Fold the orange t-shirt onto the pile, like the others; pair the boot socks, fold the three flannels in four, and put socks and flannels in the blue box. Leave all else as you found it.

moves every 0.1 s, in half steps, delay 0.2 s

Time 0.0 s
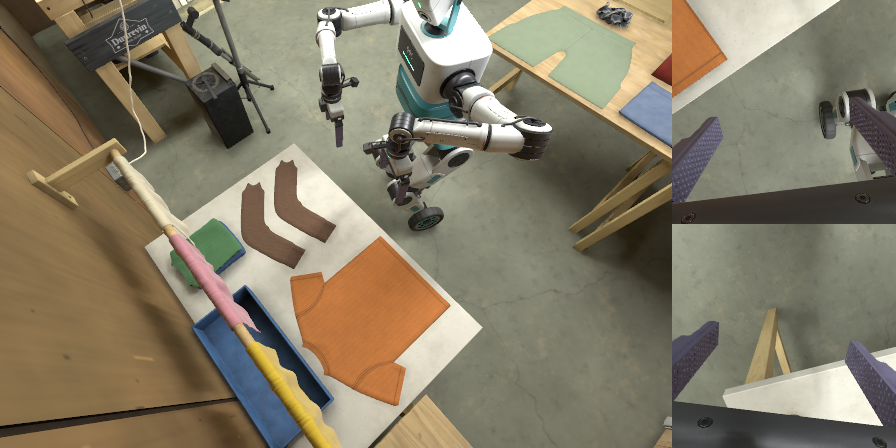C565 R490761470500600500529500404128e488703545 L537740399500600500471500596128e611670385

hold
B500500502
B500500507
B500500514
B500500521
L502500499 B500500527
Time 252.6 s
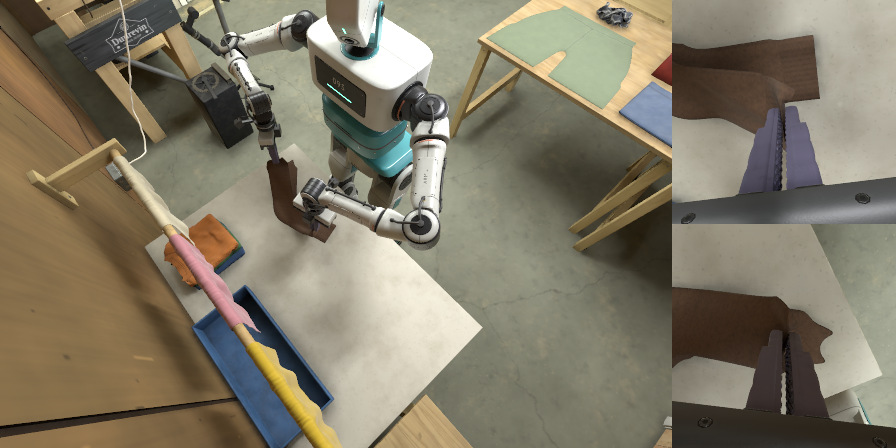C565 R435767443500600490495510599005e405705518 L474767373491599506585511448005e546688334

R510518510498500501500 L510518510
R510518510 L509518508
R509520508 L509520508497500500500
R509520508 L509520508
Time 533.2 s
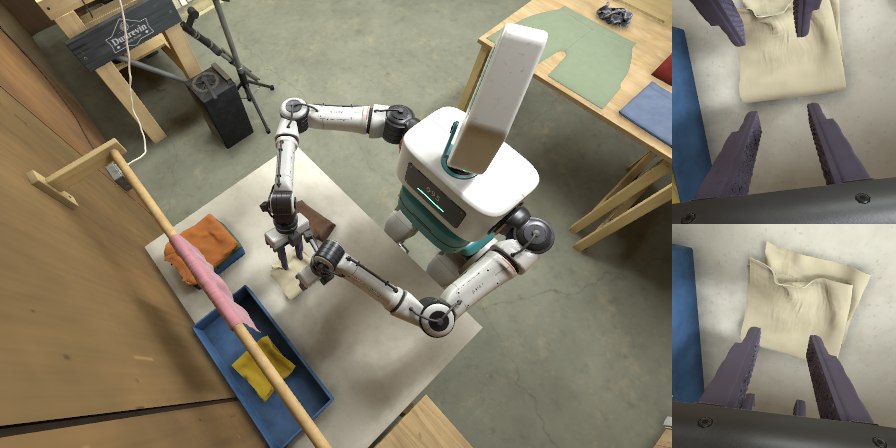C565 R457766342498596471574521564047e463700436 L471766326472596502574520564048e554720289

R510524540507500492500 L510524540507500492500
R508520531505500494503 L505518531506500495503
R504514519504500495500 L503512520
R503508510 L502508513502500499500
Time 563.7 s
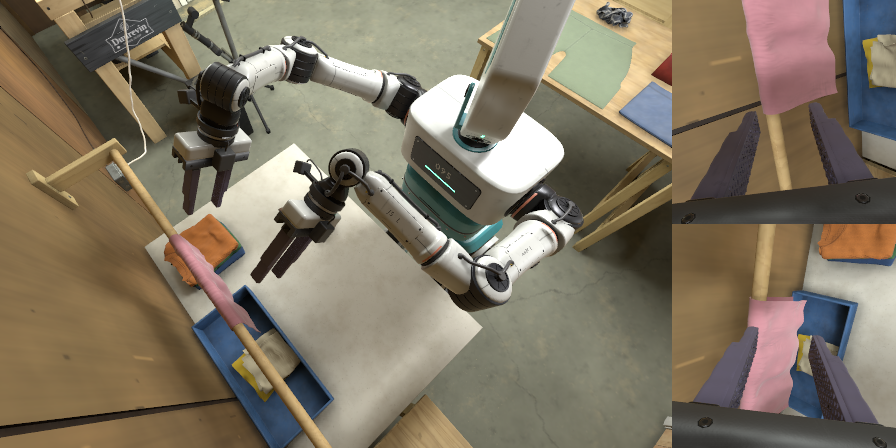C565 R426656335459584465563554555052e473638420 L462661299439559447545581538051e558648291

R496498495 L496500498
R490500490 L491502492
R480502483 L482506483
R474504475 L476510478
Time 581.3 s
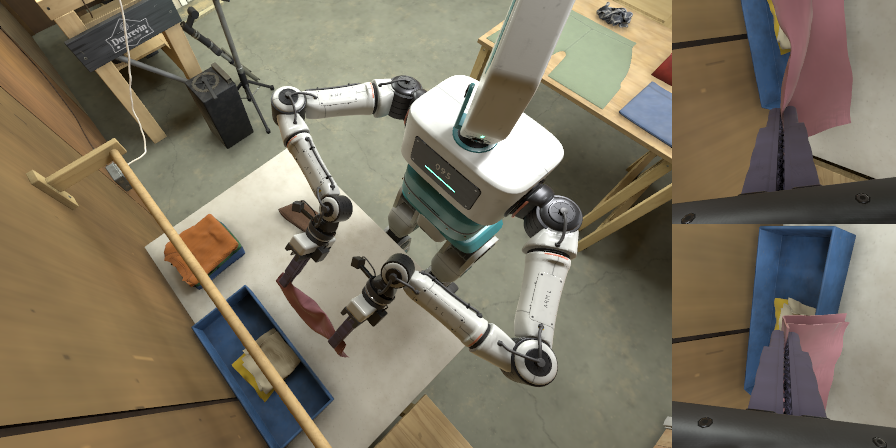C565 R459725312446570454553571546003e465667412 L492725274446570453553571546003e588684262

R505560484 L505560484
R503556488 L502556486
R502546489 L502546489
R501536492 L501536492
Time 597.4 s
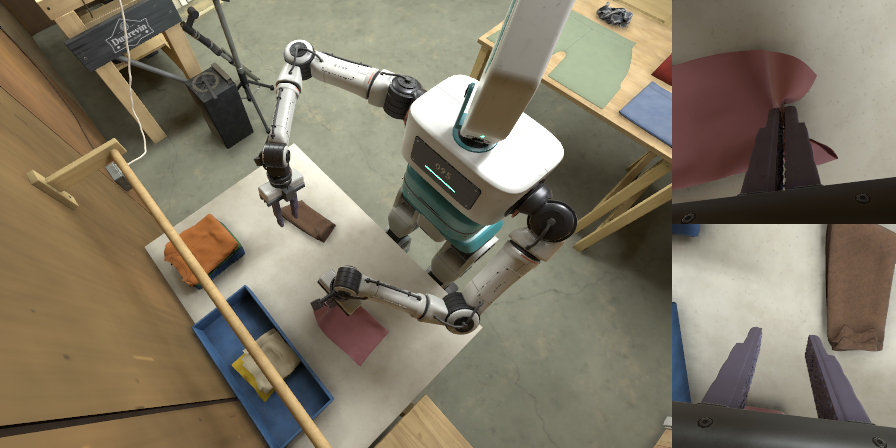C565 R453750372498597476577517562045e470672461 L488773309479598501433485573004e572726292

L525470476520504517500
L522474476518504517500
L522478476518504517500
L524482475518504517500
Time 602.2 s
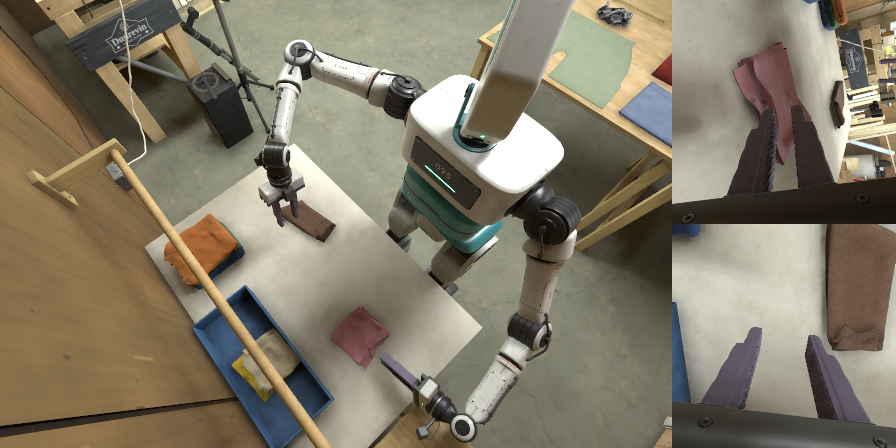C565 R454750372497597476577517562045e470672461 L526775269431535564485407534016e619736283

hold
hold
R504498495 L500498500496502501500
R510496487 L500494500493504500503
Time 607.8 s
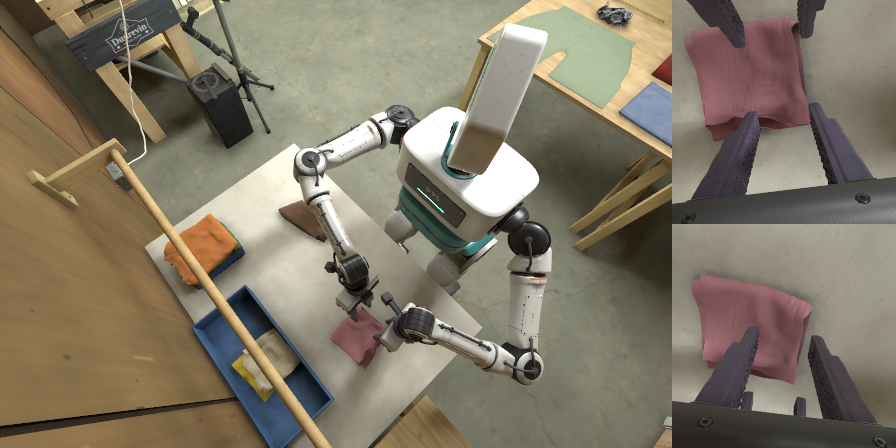C565 R511771302509597478567510573051e476694385 L527771288477597506566511574050e608736264

hold
L500502500
R501504502 L500506500
R501512502500498500500 L500512503
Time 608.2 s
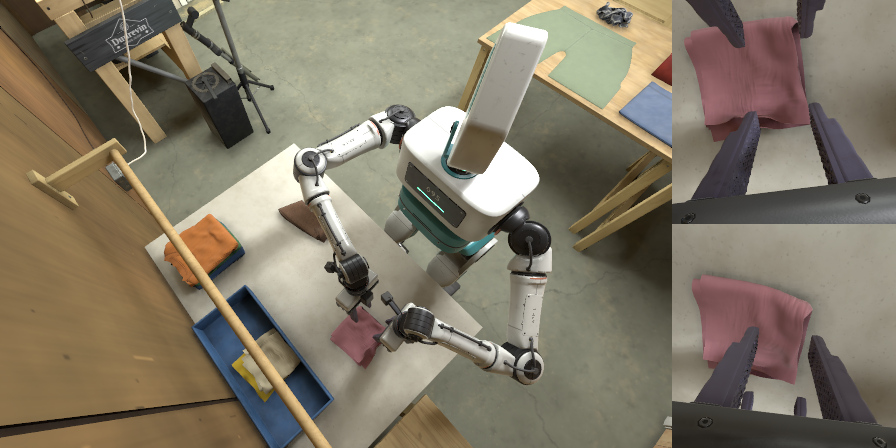C565 R511771302509597478567510573051e476694385 L527771288477597506566511574050e608736264

R500522503 L498520504
R497528502 L496528505
R497532502 L498532504
R498532504 L498532504
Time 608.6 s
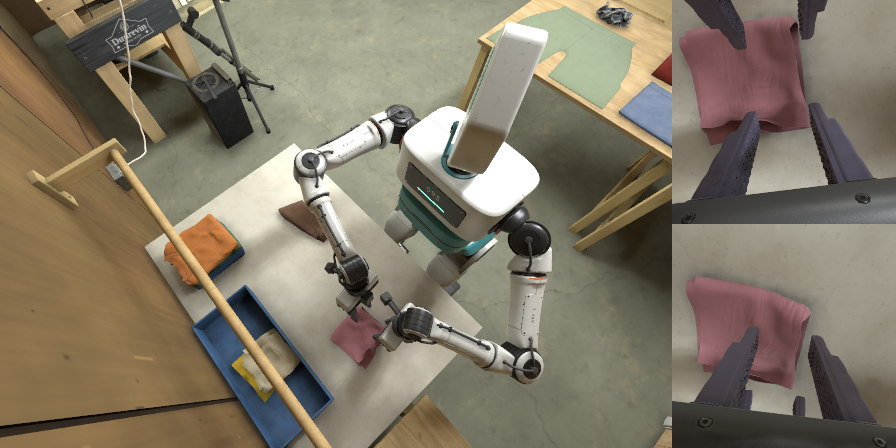C565 R511774302509597479567510574051e476696385 L527775288477597506566511574050e609737264

R498532504500498500500 L498532504
R498530504 L499530506
R500526503 L498524504
R500520503 L498520504
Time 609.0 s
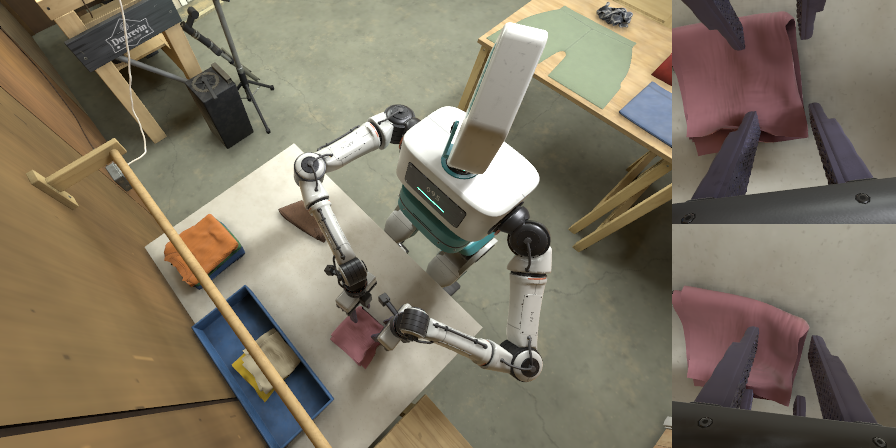C565 R511781303509597479566510575051e476699385 L526782289478597506567510574050e610739265

R500512500 L500514503500498500500
R500508500 L500508500
hold
hold
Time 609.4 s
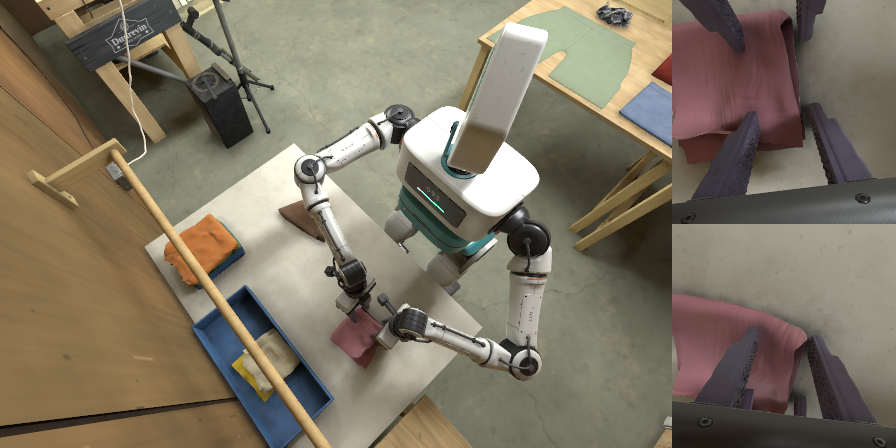C565 R511785303509597479566510575051e476702385 L526785290478597506566510574050e610741266

L500500500
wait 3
R500502500
R500504500 L500502500
R502506499 L498504501
R500508497498500501494 L498504501500500500494
L499504498
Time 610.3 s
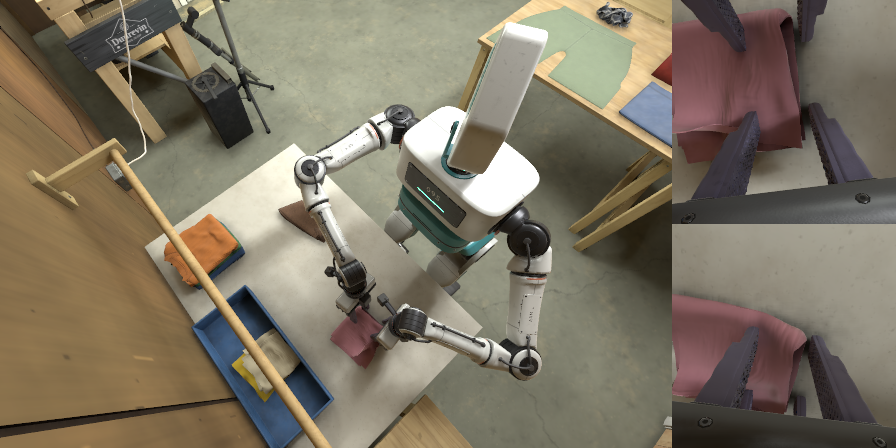C565 R511786303509597479566510575051e476703385 L526786290477597506566511574050e611741266

R498506497500500500488 L496504495500500500489
R494506492 L495504494
R494504492500500500493 L495504494501500502494
R491504492 L494504492
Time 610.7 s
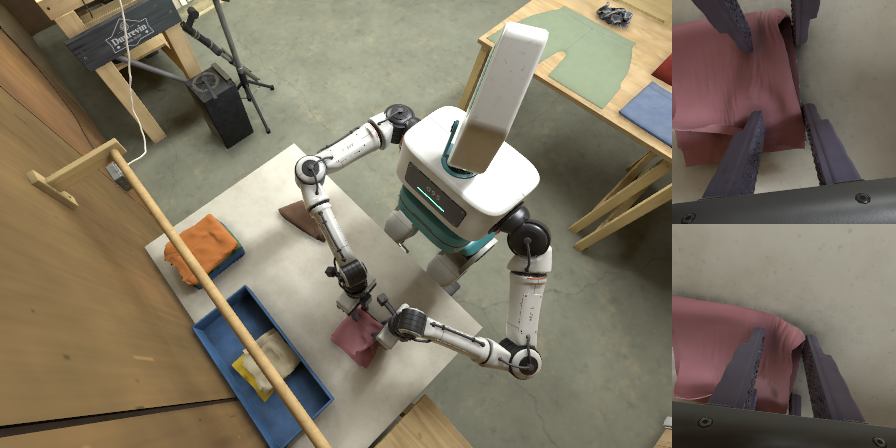C565 R511786303509597479566510575040e476703385 L526786290478597506566510574039e610741267

R494504492498500501494 L495504494498500501493
R493506490 L492504493
R494506492497500500494 L495504496500500500495
R494506492 L494504495
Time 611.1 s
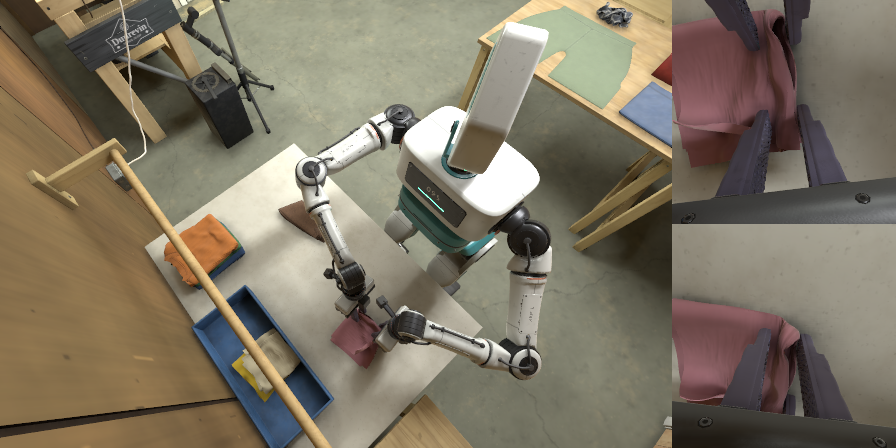C565 R510786302509597479566509575028e476703384 L525786289477597507566511574027e610741266

R494506492498500501493 L496504495500500500494
R493508490 L495506494
R495506496498500501493 L496506495500500500494
R495506496 L496506495
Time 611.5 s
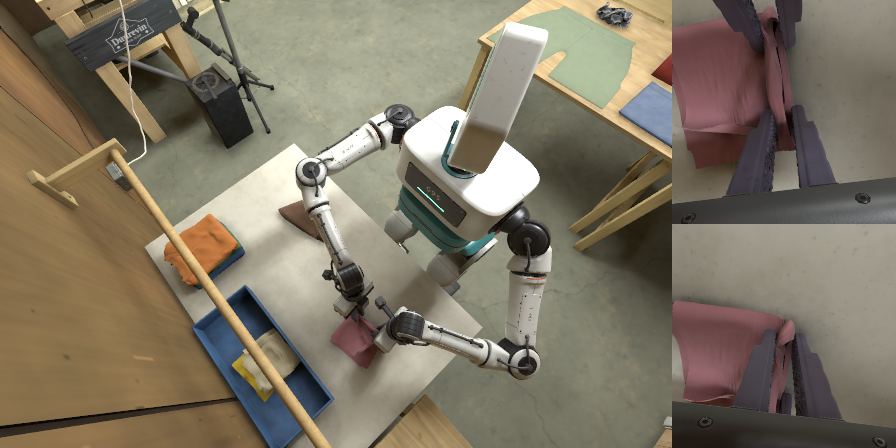C565 R509786301510597478566510575017e477704384 L524786288477597506566511574017e610741267

R495508496502500499496 L496506495502500499496
R495508496 L496506495
R496510498 L498506494
R495510496 L497506492
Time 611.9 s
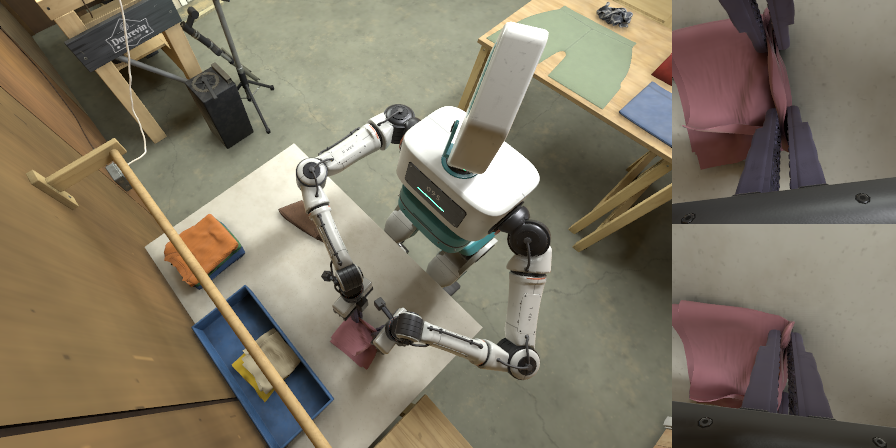C565 R508786300509597477566511575009e477704383 L523786287476597506566511574008e609741266

R495510496501500502500 L495506494
R494510499 L496506495499500498500
hold
hold
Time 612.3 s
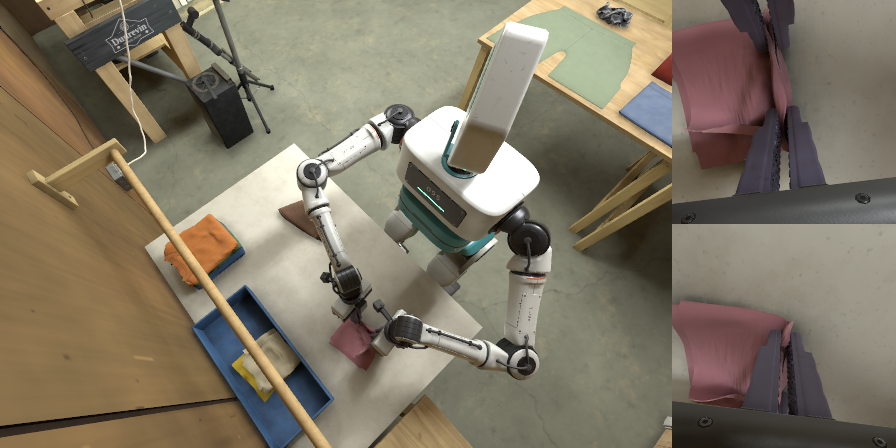C565 R508786299510597478566510575008e477704383 L522786286477597507566511574008e609741266

hold
hold
R498510501 L502508499
hold
R497512500
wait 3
R498508501500500500500 L499504498500500500500
R497504502 L499500498
R496498501498500501500 L498494497498500501500
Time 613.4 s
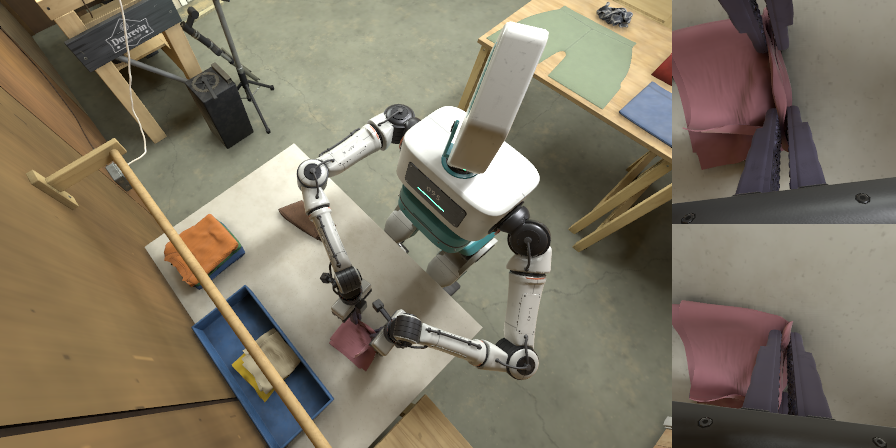C565 R508786299509597478566511575008e477704383 L522786286477597506566511574008e608741266

R496490498498500504500 L498486497495500504500
R496482498496500505500 L496478495494500505495
R496476495494502505495 L496476495494500505500
R494474495492502506500 L495476496494502505500
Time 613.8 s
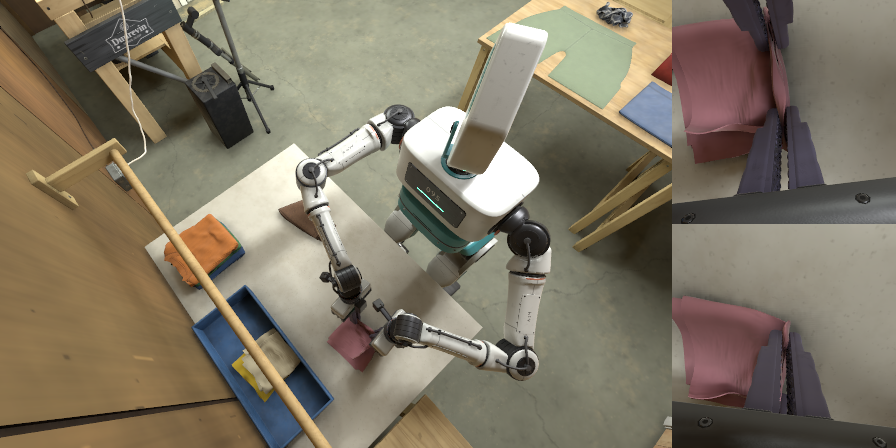C565 R507785299508597477565513575006e477704383 L522785286475597504566513574007e608741266

R494474495495502506500 L494476495495502506500
R494474495495502506500 L492476493495502506500
R494476495494500505500 L492476493494502505500
R492478493494502505500 L491476492494502505500
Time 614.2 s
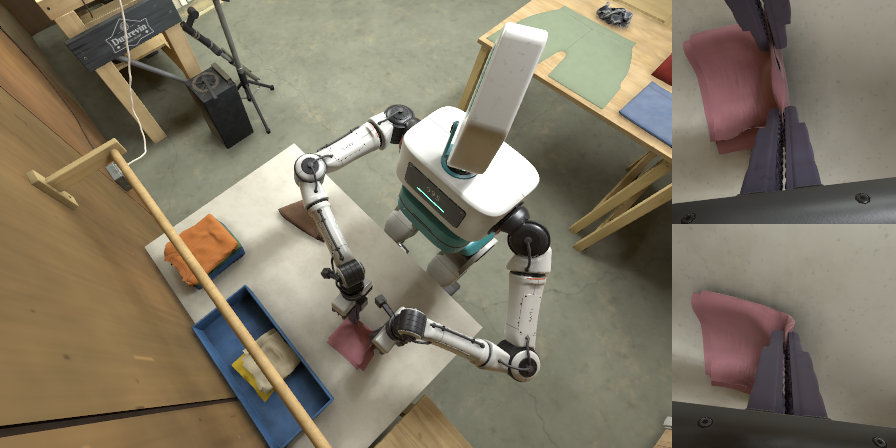C565 R506780298503596472566519573004e476700385 L520779284471596500566520573004e608739265

R492476493495502506500 L490476493495502506500
R494478495495500506500 L491480492495500506500
R494482495494502505500 L492482493494500505500
R494488495e501484502 L494488495
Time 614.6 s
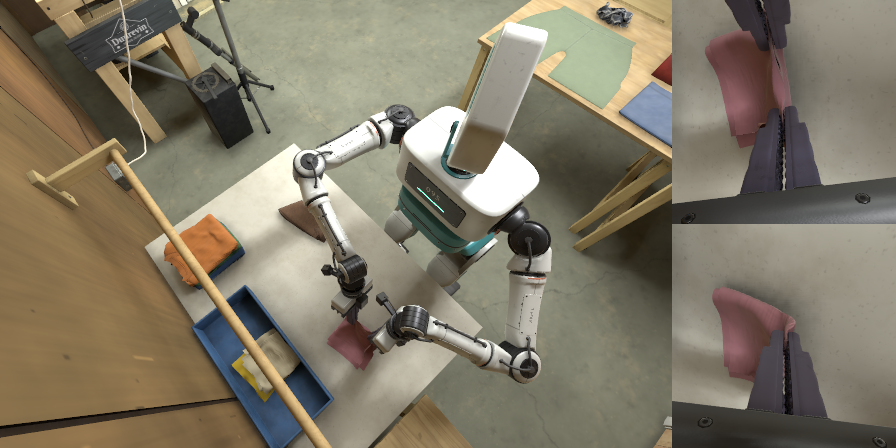C565 R504774296499595468566525571004e475697386 L519774283467594497566525571004e608737264

R495494496498500501500e503486498 L496494498498502501500
R499498498e500498500 L499498498
L500498500498500501500
L500500500
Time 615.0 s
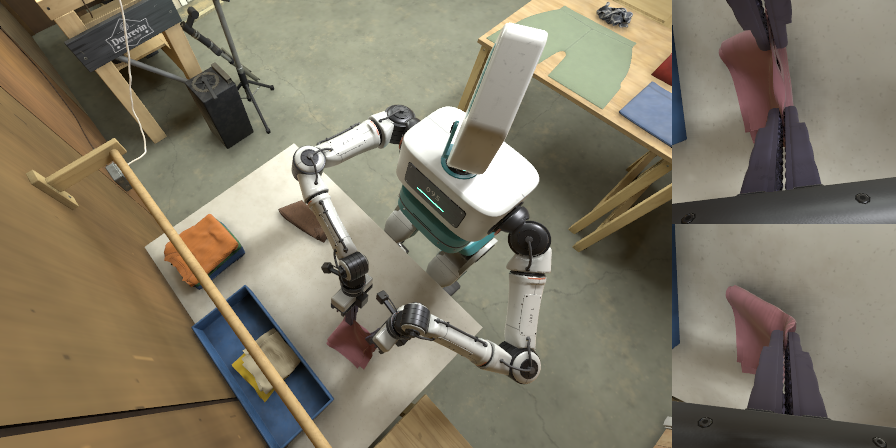C565 R503771295496594465565529570004e476694386 L517771282465594494566529570004e607736264

hold
hold
R497496500498500501500 L499496498
R495492496497502502500 L495492496498500501500
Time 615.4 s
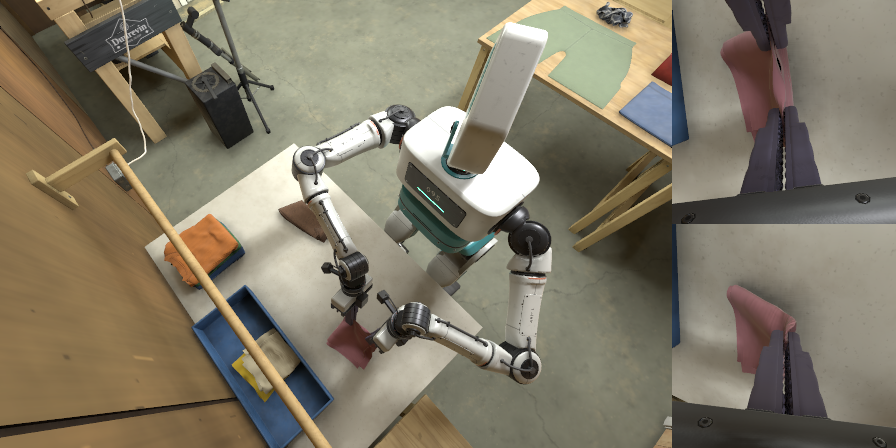C565 R503771295496594465565529570004e475694386 L517771282465593493566530569004e607736264

R491482494496502505500 L490484493498500504500
R487476492496500505500 L486476491495502506500
R482468489495502506500 L480470490493502508500
R479466488492502506500 L477466490492502506500
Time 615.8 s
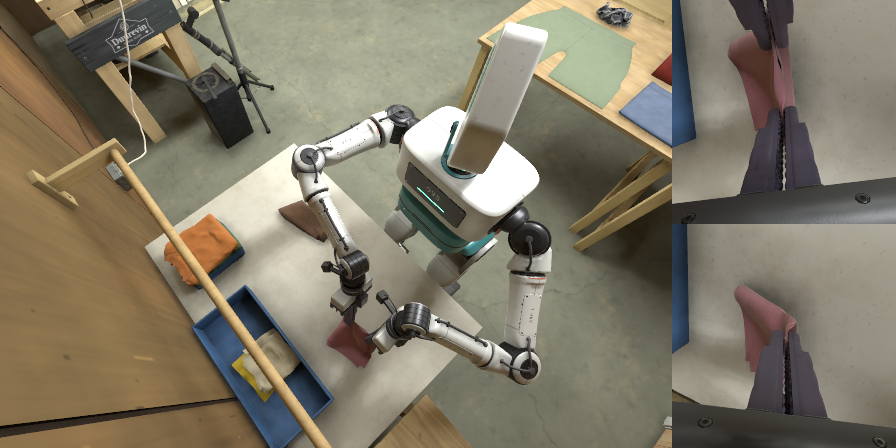C565 R502769294494593463565532569004e475693387 L516768281463593492565532569004e606735264

R477466490492502506500 L477466490494502505500
R477466490493502508500 L476468491493502508500
R477466490493502508500 L476468491493502508500
R477468492493502508500 L474468489493502508500
